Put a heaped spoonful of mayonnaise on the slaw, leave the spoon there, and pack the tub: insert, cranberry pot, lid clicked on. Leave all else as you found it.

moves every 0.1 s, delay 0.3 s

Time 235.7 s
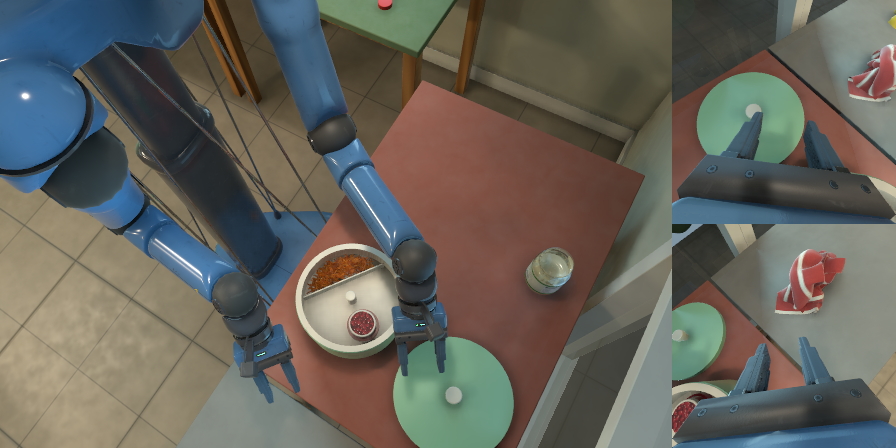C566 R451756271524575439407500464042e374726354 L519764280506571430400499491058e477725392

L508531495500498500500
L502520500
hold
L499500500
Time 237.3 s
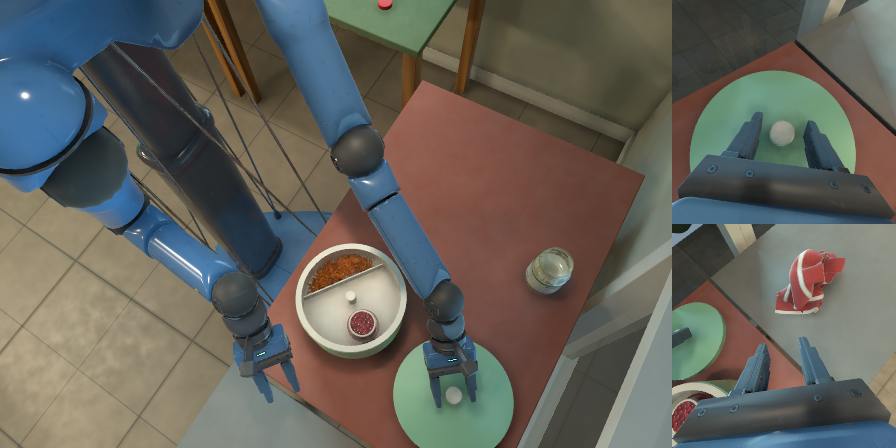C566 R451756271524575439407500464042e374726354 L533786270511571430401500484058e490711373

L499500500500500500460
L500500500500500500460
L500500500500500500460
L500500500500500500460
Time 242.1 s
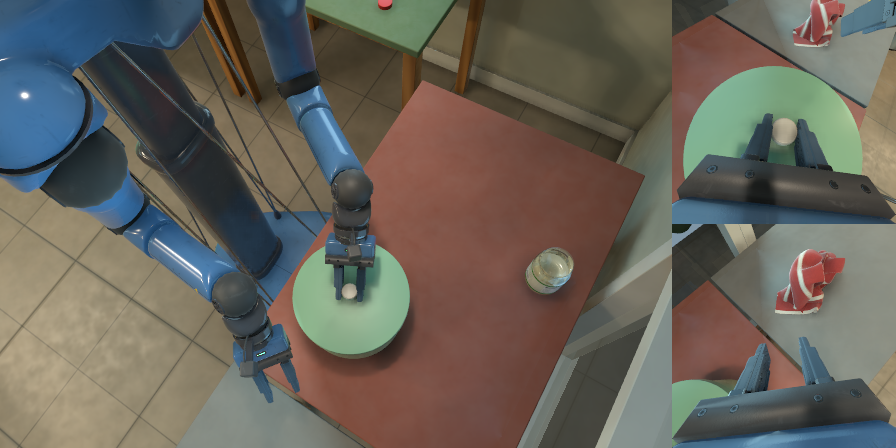C566 R451756271524575439407501464042e374726354 L482764318493571430401500510032e455733433

L500516501
L500516500
L500515500
L500508500
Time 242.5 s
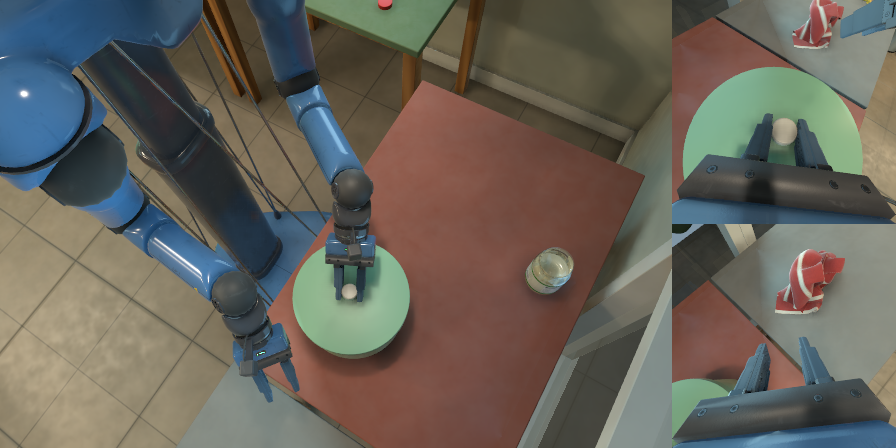C566 R451756271524575439407501464042e374725354 L482764318492569428401500510032e455733433

L500502500504500500521
L500501500
hold
hold
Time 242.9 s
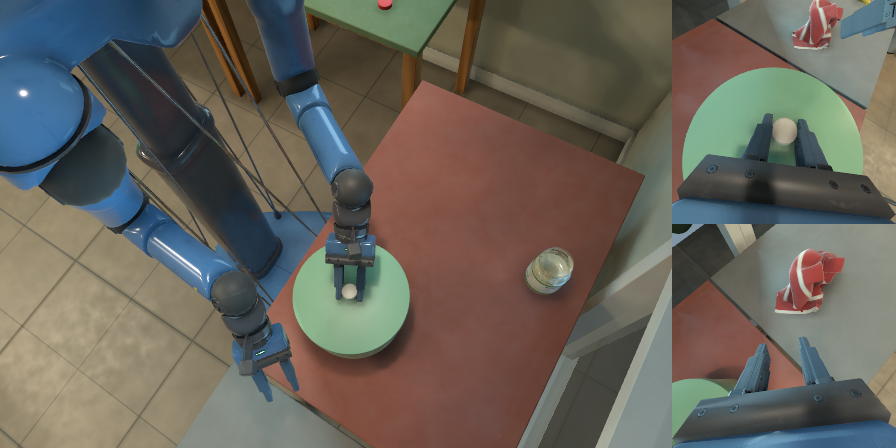C566 R451756271524575439407501464042e374726354 L482764318493569428401500510032e455733433

hold
hold
hold
hold
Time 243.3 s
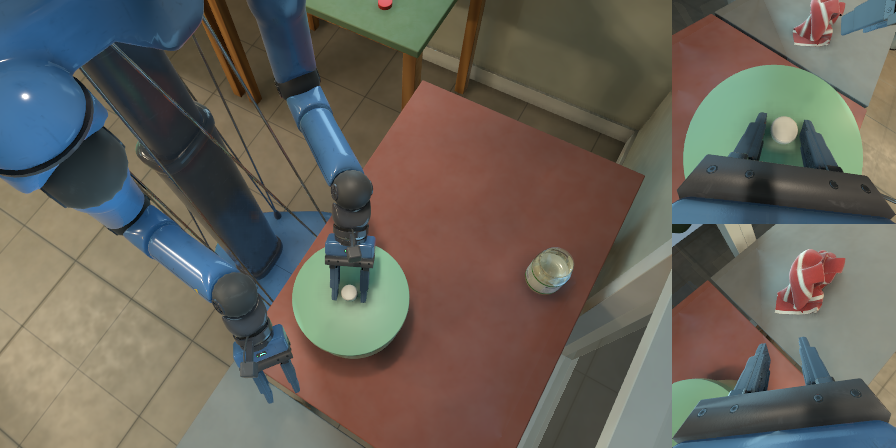C566 R451756271524575439407501464042e374726354 L481764318493571430401500510053e455733433

hold
hold
L500484500
L503469502
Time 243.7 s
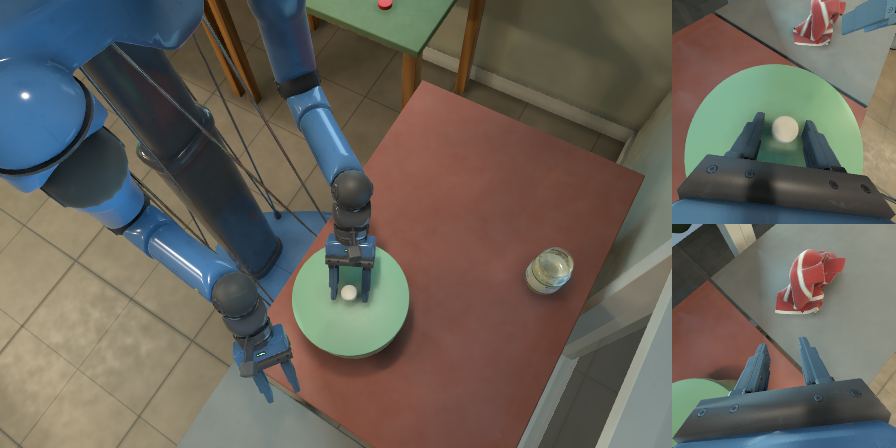C566 R451756271524575439407500464042e374726354 L482764318492571430401500510053e455733433

L514468509500496500500
L525477517501491500500
L534490523502488500500
L539501526502486500500
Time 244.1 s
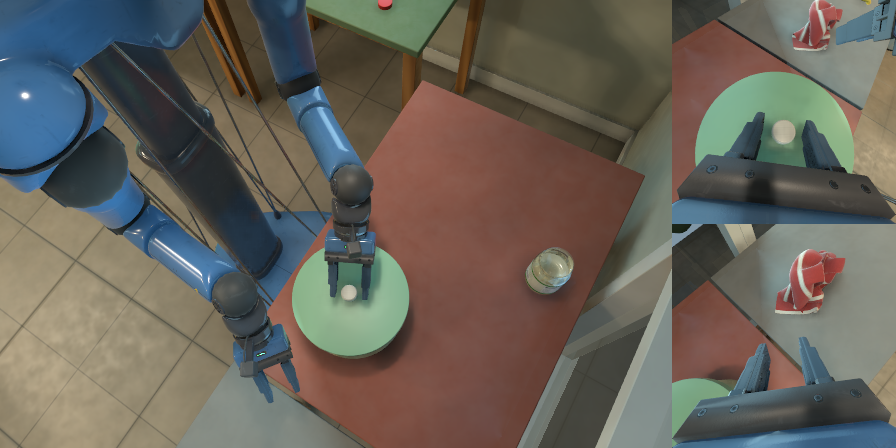C566 R451756271524575439407500464042e374726354 L482757319493571430401500510053e456733432

L540506527501486500500
L541508527501486500500
L541507527502486500500
L540507527502486500500
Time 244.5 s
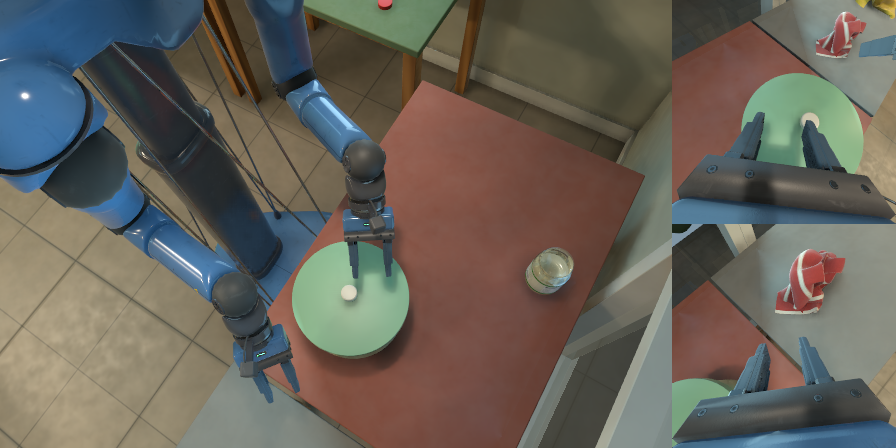C566 R451756271524575439407501464042e374726354 L496752328504572431400499493053e453733434

L535506524502488499500
L527505519502491499500
L515503510501495500500
hold
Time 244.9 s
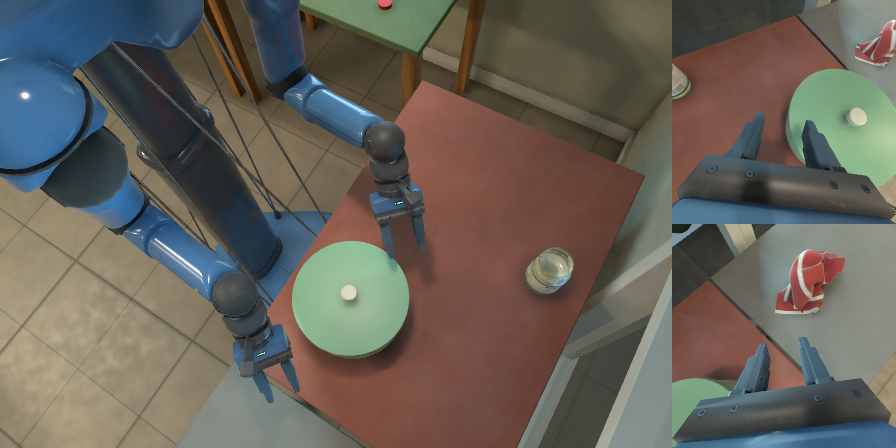C566 R451756271524575439407501464042e374726354 L513755341518574435404499473053e449732434

L500501500
hold
L500500500
hold
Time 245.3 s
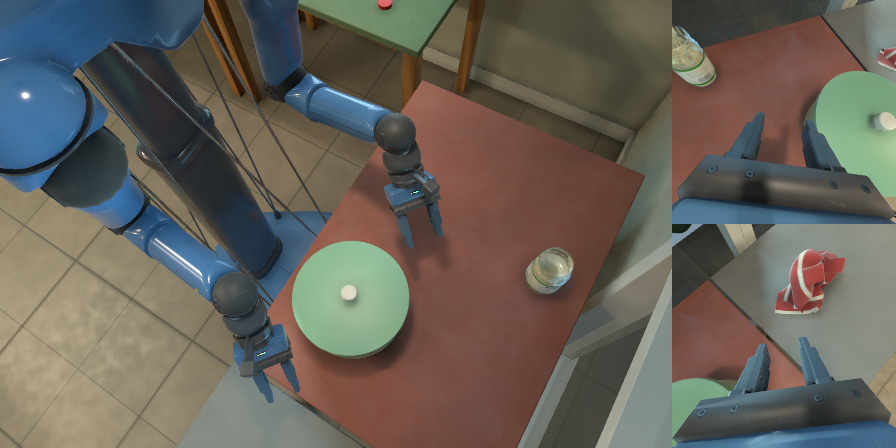C566 R451756271524575439407500464042e374726354 L521756346523575438406499465053e449732433

hold
hold
hold
hold
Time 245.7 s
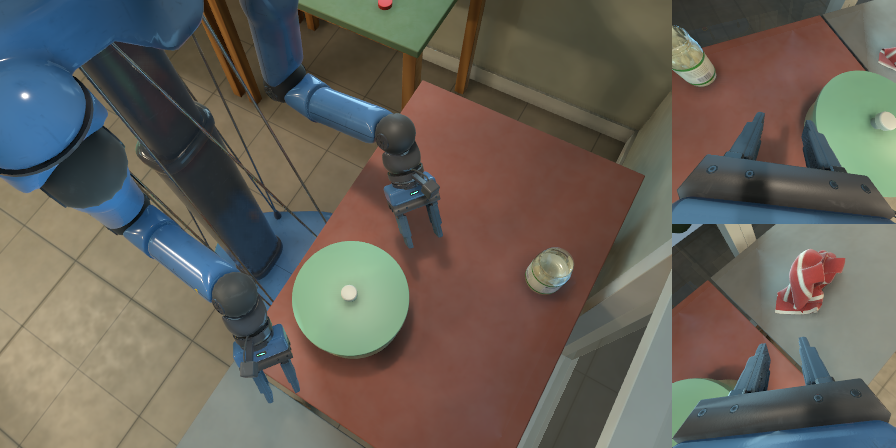C566 R451756271524575439407500464042e374726354 L521756346523575438406500465053e449732433

hold
hold
hold
hold
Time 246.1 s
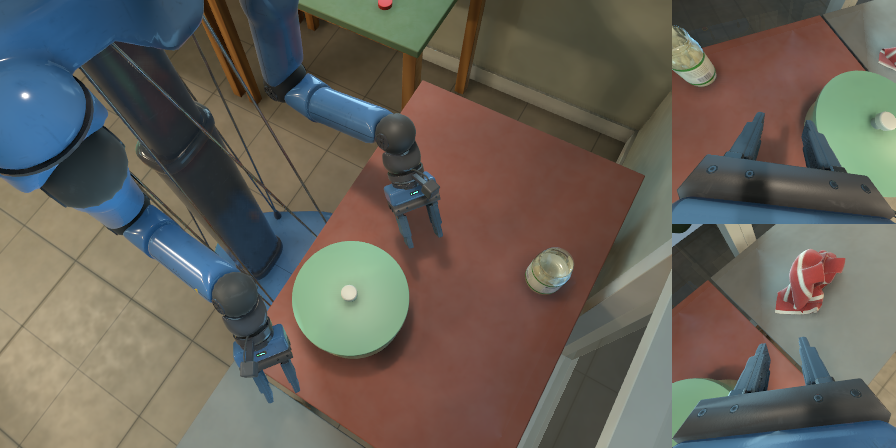C566 R451756271524575439407500464042e374726354 L521756346523575438406500465053e449732433

hold
hold
hold
hold
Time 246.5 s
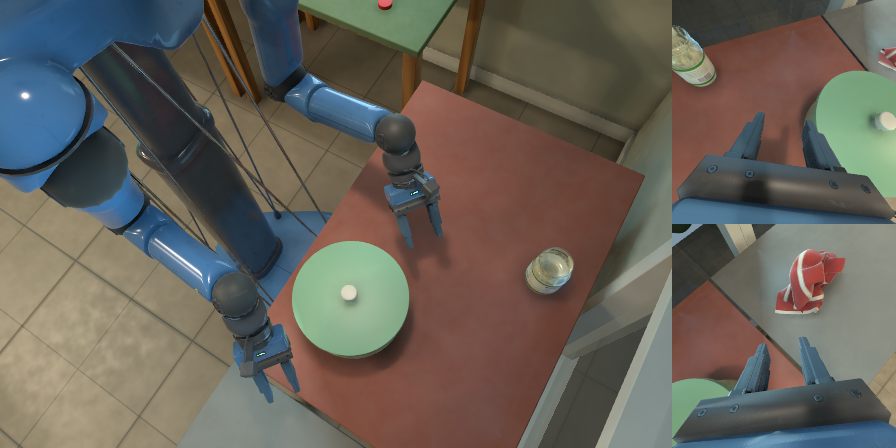C566 R451756271524575439407500464042e374726354 L521756346523575438406500465053e449732433

hold
hold
hold
hold
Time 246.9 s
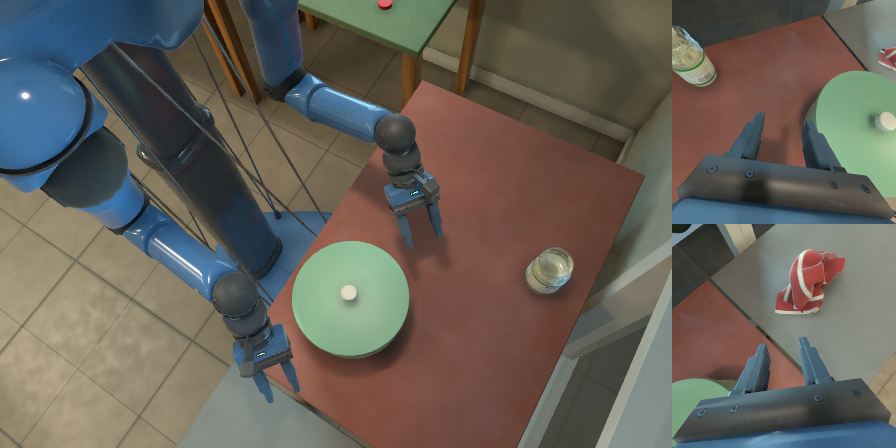C566 R451756271524575439407500464042e374726354 L521756346523575438406500465053e449732433

done
